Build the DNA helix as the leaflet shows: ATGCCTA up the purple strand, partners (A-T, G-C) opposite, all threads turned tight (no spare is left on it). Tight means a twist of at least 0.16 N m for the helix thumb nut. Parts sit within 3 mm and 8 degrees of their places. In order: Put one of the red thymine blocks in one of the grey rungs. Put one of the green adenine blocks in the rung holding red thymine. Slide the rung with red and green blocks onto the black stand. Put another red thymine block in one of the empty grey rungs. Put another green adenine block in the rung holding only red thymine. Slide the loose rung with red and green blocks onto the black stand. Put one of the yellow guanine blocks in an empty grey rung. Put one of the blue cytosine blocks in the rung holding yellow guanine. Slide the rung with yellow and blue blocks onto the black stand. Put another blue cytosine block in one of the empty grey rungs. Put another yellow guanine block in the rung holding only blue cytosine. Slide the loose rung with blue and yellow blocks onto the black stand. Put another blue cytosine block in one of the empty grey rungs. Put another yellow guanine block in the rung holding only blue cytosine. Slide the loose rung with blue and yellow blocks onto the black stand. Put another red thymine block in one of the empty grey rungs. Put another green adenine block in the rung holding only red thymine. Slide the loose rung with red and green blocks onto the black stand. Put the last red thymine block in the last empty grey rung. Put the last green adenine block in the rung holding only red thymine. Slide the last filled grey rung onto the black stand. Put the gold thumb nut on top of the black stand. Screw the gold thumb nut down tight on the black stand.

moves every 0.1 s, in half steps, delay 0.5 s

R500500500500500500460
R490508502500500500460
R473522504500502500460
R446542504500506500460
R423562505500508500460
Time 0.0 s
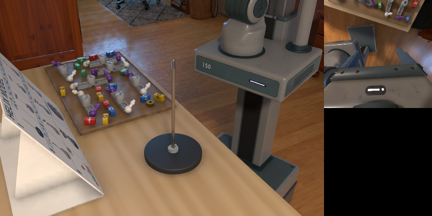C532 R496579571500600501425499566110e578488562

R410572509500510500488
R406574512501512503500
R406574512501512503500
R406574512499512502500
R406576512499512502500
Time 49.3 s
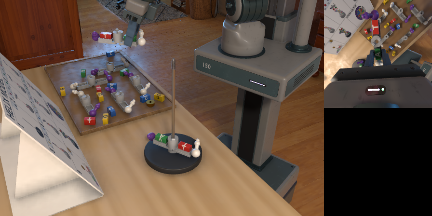C532 R480587476467594508521499598022e583507489

R564490441
R540496462498496499500
R518500482
R505500494
hold
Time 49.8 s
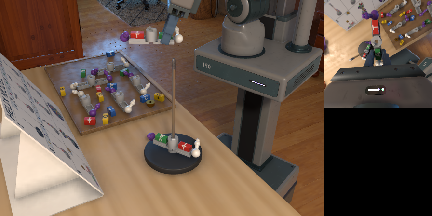C532 R504578454465594501498499600022e600508496

hold
hold
hold
R500500482
R501500462
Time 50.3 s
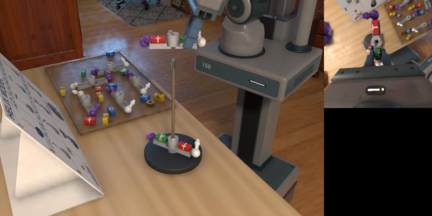C532 R514576445466594498493499600022e605509497

R503502452502500501500
R501502455e492522467
R501504469e495518475
R502506483
R500506496
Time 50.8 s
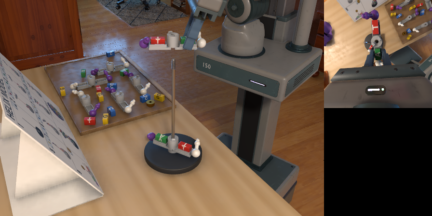C532 R514577442466594498493500600022e605510496

R500506500
R500510500
R500510500
R500506500
hold
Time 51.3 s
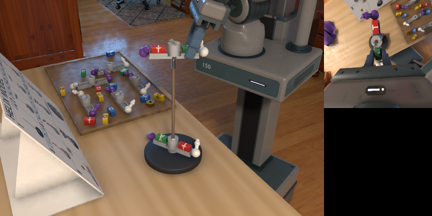C532 R514578433466594499493499600022e603514489

R500500500
hold
hold
R500504500
R500508500
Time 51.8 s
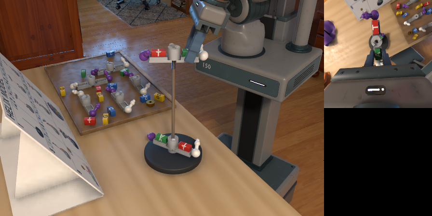C532 R514580433466594499493499600022e604515489

R502508501
R504504502
hold
R504500502501500498500
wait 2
R502514501
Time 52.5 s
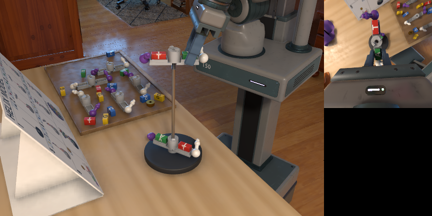C532 R514581433465594499493499600022e604515488

R502530501
R502556501
R502578501
R501594503499500497500e500528470
R501598503500500496500
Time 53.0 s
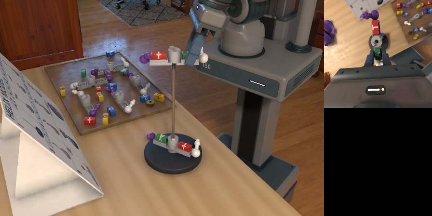C532 R514582433465594499493499600022e604515489

R499598502
R500596500
R500596500
R502594501e490536468
R499574502e491530473
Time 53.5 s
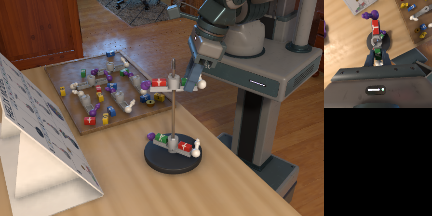C532 R514600433467594499493499600022e604519484

R499550502e493520483
R500528500e494512490
R500516500e497508494
R500510500e497504496
R500508500e499504497
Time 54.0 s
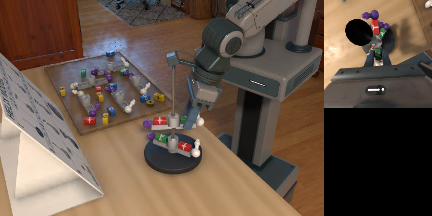C532 R514626434468595499493498600022e601528475

Re499502497
hold
hold
hold
R500502500501500498511
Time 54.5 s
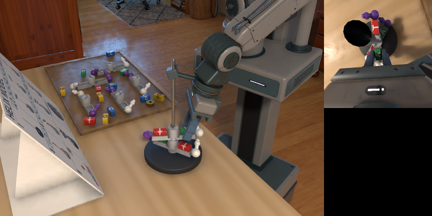C532 R514633434468595499493499600022e600532472

hold
R499500502
hold
hold
hold
